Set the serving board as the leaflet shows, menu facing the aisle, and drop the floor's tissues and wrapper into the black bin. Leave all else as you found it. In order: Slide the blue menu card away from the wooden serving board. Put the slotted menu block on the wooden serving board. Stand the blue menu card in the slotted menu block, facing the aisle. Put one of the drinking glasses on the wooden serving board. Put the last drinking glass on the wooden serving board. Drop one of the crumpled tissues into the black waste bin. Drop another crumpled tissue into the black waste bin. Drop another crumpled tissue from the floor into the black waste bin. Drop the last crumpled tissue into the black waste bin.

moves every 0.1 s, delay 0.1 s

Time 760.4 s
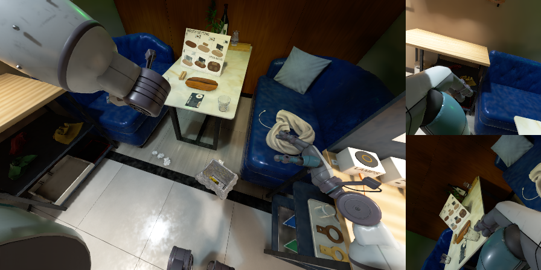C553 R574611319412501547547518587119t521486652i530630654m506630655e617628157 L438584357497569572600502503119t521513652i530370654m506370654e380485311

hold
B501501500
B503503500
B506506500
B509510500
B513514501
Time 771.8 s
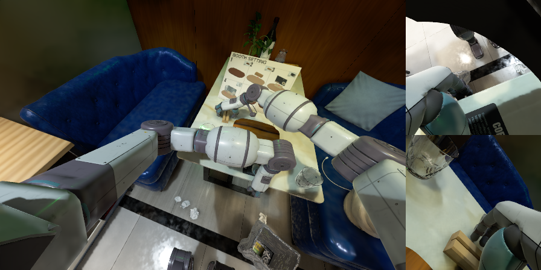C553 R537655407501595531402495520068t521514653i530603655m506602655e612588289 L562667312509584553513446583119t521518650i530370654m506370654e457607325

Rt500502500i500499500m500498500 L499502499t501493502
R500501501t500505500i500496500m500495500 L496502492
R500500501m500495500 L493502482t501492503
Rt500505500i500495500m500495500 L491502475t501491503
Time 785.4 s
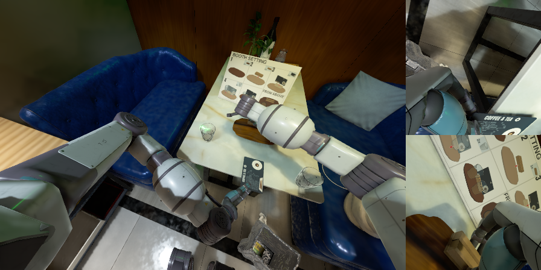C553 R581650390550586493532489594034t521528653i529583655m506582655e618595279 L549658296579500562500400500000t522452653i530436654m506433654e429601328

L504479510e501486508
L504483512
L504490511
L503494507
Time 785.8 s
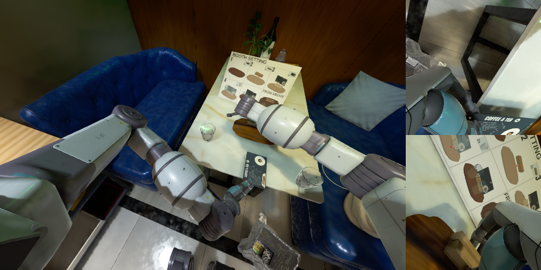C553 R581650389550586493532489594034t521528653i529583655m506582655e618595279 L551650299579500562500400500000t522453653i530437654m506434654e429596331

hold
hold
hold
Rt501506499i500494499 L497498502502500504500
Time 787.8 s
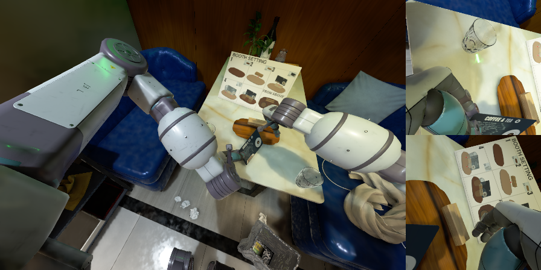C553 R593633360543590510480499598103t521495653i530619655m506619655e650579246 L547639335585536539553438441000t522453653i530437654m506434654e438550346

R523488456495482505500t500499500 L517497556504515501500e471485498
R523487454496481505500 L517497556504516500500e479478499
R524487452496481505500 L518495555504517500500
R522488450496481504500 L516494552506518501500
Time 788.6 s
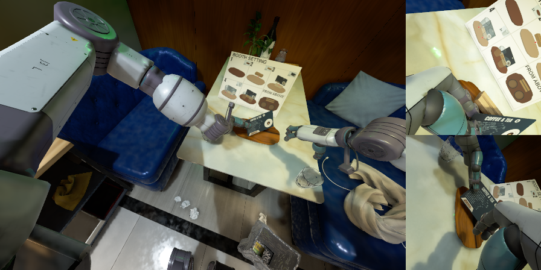C553 R607625322528594520434504575105t521495653i530620655m506621655e666553196 L560634372593536504522452415000t522453653i530437654m506434654e428535345

R506497444499481502500 L507491530510517503500
R504498447499483502500 L505491526510516503500e502493500
R503499454499485501500 L504491523511516503500
R502499465499488501500 L504491522511515503500
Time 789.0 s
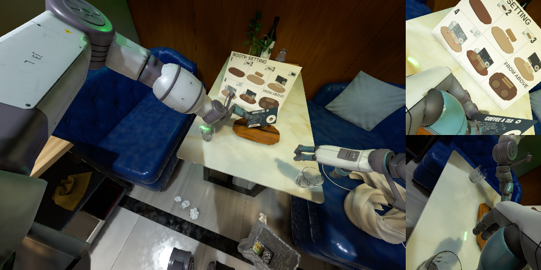C553 R608623299521594527416503555105t521495653i530620655m506621655e664542175 L562629383590542486500469405000t522452653i529437655m506433654e427531345

R501499477499492501500 L505490522511515503500
R501501488499496501500 L504491521511515504500
L504490521511516503500
L504489520511515503500
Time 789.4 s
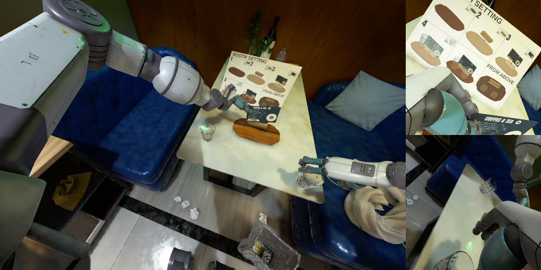C553 R608623294519594527414503550105t521495653i530620655m506621655e663538170 L564626390584549476482482403000t522452653i529437655m506433654e425534344

L503493518510514503500
L503498514507510502500
L501508508504506501500
L501507503
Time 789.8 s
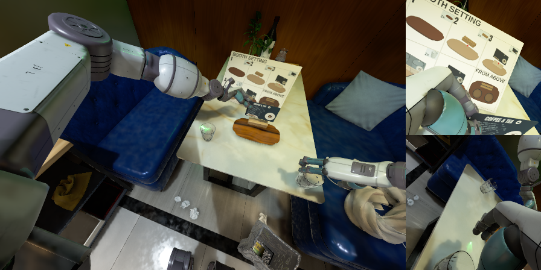C553 R608624294519594527414503550105t521495653i530620655m506621655e663538170 L565625396577555469468491406000t522452653i529437655m506433654e423542344

hold
hold
hold
L500500500
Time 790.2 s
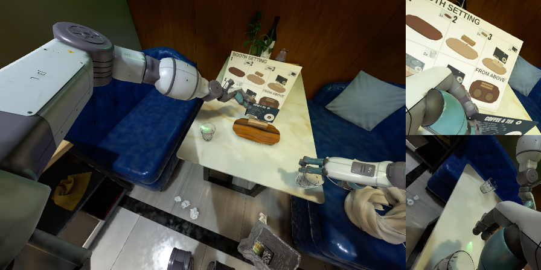C553 R608624294519594527414503550105t521495653i530620655m506621655e663538170 L565626396577555469468492406000t522452653i529437655m506433654e423544344

hold
R501504501t500502500i500498500m500497500 L501502499500498500500
R502513503t500504500i500497500m500496500 L503504497501495501500
R504521504 L503506496502493501500
R505527505i501500500m500500499 L503507496501493501500e520474502
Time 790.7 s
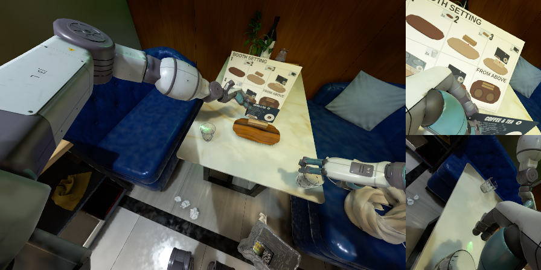C553 R609628296519595527414503550098t521499654i530617655m506617655e664540172 L566627395579556474474493404000t522452653i529437655m506433654e427539345

R506528506t500506500i500497500m500499499 L501509497500495501500e518483502
R505528506t500501500i500499500m500499500 L501508500
R504525505t500502500m500498500 L499510500
R503520504t500497499m500499500 L499508501
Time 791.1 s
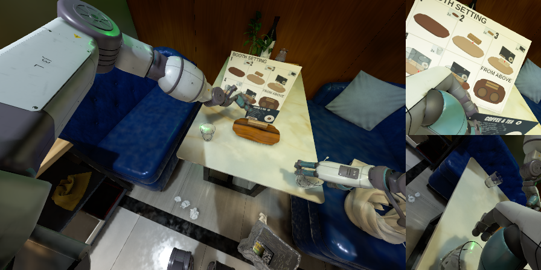C553 R611639298518595527414503550094t521502654i530616655m506616654e664544176 L566631395579556478478492403000t522452653i529437655m506433654e431535345

R503512503 L500509501
R501505501t500498500 L501509501
Rm500501500 L501507500
L500503501
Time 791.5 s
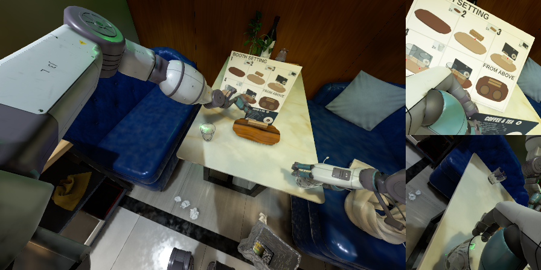C553 R612643299519595527414503550096t521500653i530616655m506616654e665545178 L566634395579557477478492403000t522452653i529437655m506433654e431539345

hold
hold
hold
Rt500503500i500499500m500496501 L500500500t501495498i500504498m500501499
Rt500504500i500497500m500495501 L500499500t499500500i500501500m500501500
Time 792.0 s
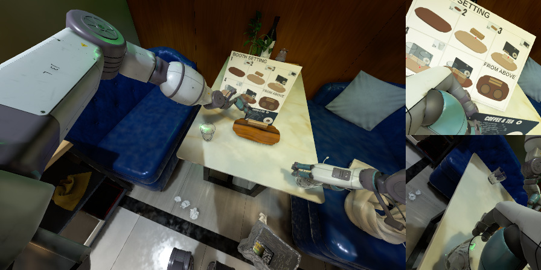C553 R612642299519595527414503550096t521500653i530616655m506616654e665545178 L566635395579557477478492403000t522452653i529437655m506433654e431539345

Rt500504500m500495500 L500498500t500501500i500499500m500499500
Rt500504500i500497500m500495500 L500497500i500499500
Rt500504500i500497500m500495500 L500495500t501500500i500499500m500498500
Rt500504500m500495500 L500491500t500501500i500499500m500498500
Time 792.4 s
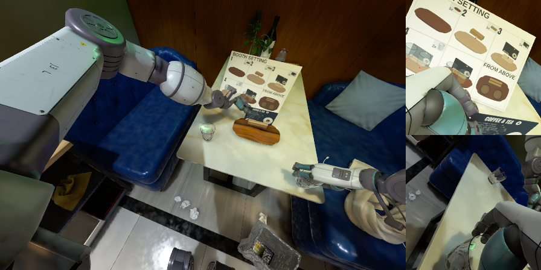C553 R612642299519595527414503550085t521505653i530612655m506609655e665545178 L566633395579557477478492403000t521454653i529435655m506432654e431538345

Rt500504500i500497500m500495500 L500480500t500505500i500495500m500495500
Rt500504500i500497500m500495500 L499471500501501500500t500508500i500485501m500492500
Rt500504500m500495500 L496463500502504501500t500510500i500485501m500490500
Rt500504500i500497500m500495500 L491463499504508503500t500511500i500487500m500489500
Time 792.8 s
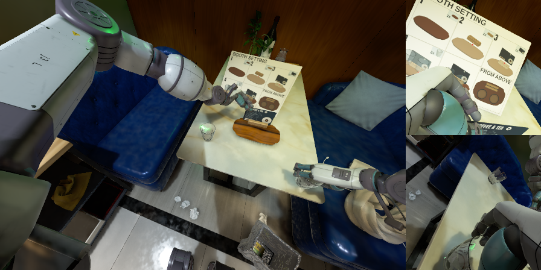C553 R612642299519595527414503550076t521510653i530609655m506603655e665545178 L565623395579557477476494403018t521462653i529423656m506424654e429529345

Rt500504500i500497500m500499500 L487469498506513504500t500511500i500490499m500489500
Rt500504500i500497500 L484478497507516504500t500512500i500490499m500489500
Rt500499500i500497500 L482485497507517504500t500512500i500489500m500489500e459531494
Ri500497500 L481485497507517504500t500512500i500489500m500489500e461539493
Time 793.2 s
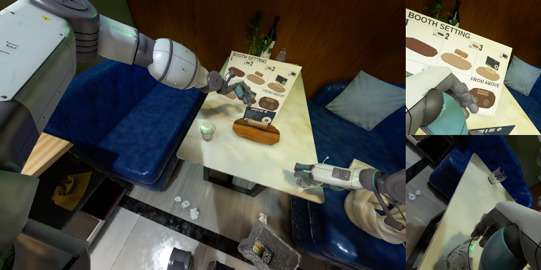C553 R612643299519595527414503550071t521512653i530606655m506602655e665545178 L560613394571563469460500408042t521474653i530412655m506412654e417531343

Ri500497500 L481486496508517505500t500511500i500489500m500489500e465542492
Ri500496500 L480487494509517504500t500511500i500489500m500489500e471538492
Ri500496500 L480490491511516504500t500511500i500489500m500489500e474531491
Ri500496500 L480490488512515504500t500512500i500489500m500489500e477524491
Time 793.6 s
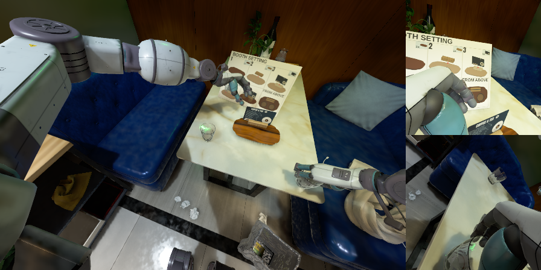C553 R612642299519595527414503550070t521511653i529601655m506602655e665545178 L550607391556574463437509423073t521489654i530396655m506396654e405544339

Ri500495500 L479494484512513504500t500512500i500489500m500489500e478518491
R500499500t500502500i500499500m500499500 L479496481513512504500t500512500i500489500m500489500e476515489
R500489500t500507500i500497499m500497499 L479499477514512504500t500509500i500491500m500491500e474518487
R500479500t500511500i500495499m500496499 L479500475515511504500t500504500e474525485
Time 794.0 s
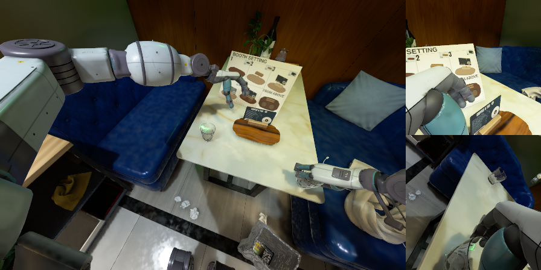C553 R612642299519595527414503550069t521511653i530599655m506602655e665545177 L542606385546583469425517436099t521503654i530383655m506384655e395551335

R500475500t500512499i500493499m500496499 L479504473515509504500e472526483
R500477500t500513499i500492499m500495499 L479504473516508503500t500499500e473528481
R500486500m500494499 L478507473516508504500e474519482
L478508474516507506500
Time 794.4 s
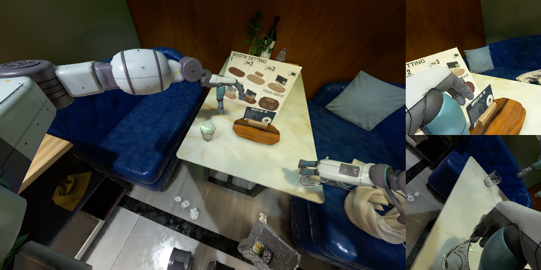C553 R612633299519594527414503550066t522513653i530598654m506601654e664542175 L533608375538591484417526451104t521505654i530380655m506380654e383561327

L479509475516506507500
L479510476516506508500
L478512478515505510500
L478514480514503512500
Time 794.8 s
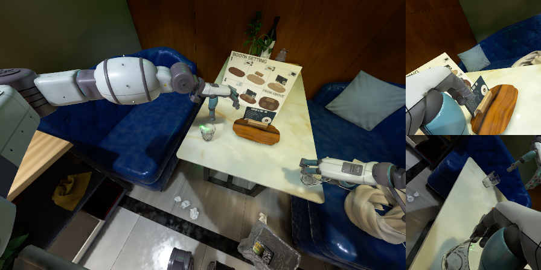C553 R612633299519595527414503550066t522513653i530598654m506601654e664542175 L523612365528596504411527464104t521504654i530380655m506380654e374559322

L479515482514502513500
L480516484513501513500
L481517486512500514500
L482517489512499514500
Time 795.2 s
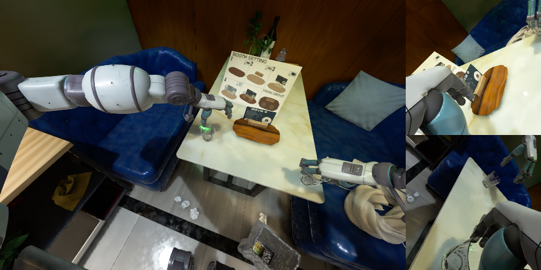C553 R612633299519595527414503550066t522513653i530598654m506601654e664542175 L514619359511597522406517470104t521504654i530380655m506380654e371559319

L486514492510499511500
L490509494507499508500
L495505497
L498502499
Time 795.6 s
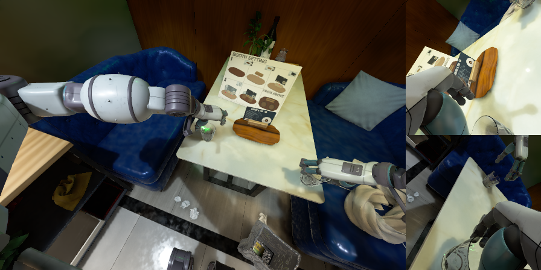C553 R612633299519595527414503550066t522513653i530598654m506601654e664542175 L508624356497594535405507471104t521504654i530380655m506380654e371561319

hold
hold
R497500509 L500508502i500501500m500502500
R493500520500499500500 L500518505t500497500i500504500m500503500
R489501533500498500500 L500526508m500503500
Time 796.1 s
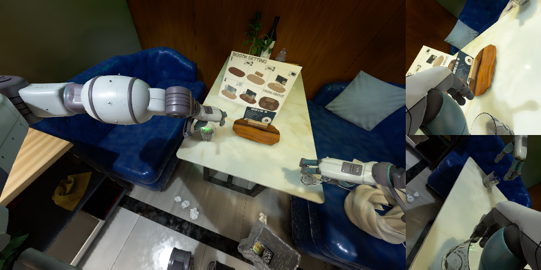C553 R611633301519595527414503550066t522513653i530598654m506601654e665545179 L508626357496594535405507470103t521504654i530380655m506381654e372563319

R486501541500497500500 L501528509t500497500e505510501
R484501547500497499500 L500529509t500498500m500502500e505509501
R483501549500497499500 L500527508t500501500m500501500
R481502549500497500500e497526552 L499522507t500501500
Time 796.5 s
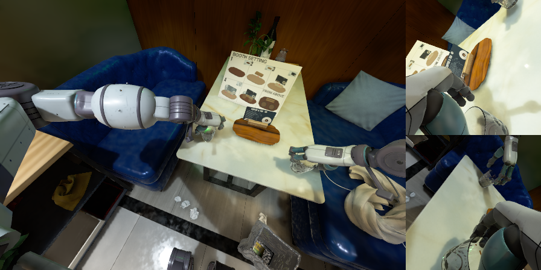C553 R605634318518595527412503547066t522513653i530598654m506601654e666556197 L508638361496594534405507470096t521500654i530384655m506384654e373567319

R480502549501497500500e495522551 L500516505t500496500i500503500m500501500
R480501549501497500500e492520551 L500509503t500501500i500499500m500499500
R479501548501497500500e489519552 Lt500498500i500501500m500501500
R479498548501497500500e488516550 Lt500501500i500499500m500499500
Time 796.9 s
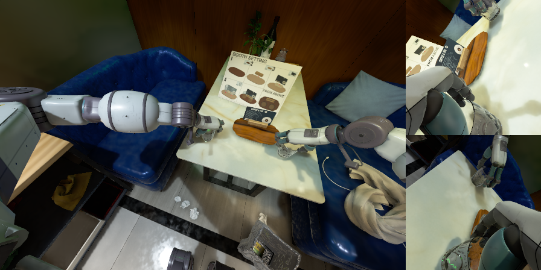C553 R596634341516595528409503542066t522513653i530598654m506601654e662565219 L508643363496594534405507470096t521501654i530384655m506384654e374569319

R480498547501497499500e486514549
R482496543501497499500
R484497536
R489501524500498500500
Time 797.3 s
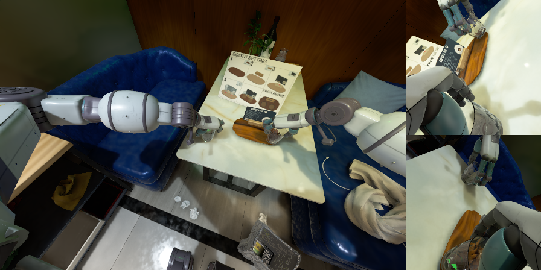C553 R589634357515595529408503539066t522513653i530598654m506601654e657570237 L508643362496594535405507470096t521500654i530384655m506384654e374569319

R493505515
R497509508
R498511504
R499511501
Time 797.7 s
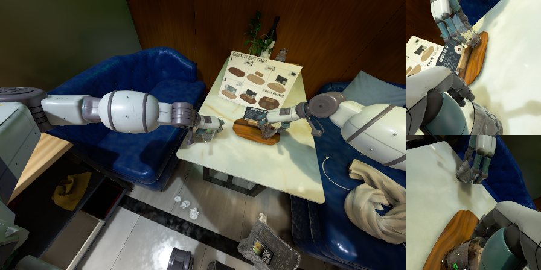C553 R586636363515595528407503537066t522513653i530598654m506601654e654573242 L508643362496594535405507470096t521500654i530384655m506384654e374569319

R499510500501500500500
hold
R501506500
hold
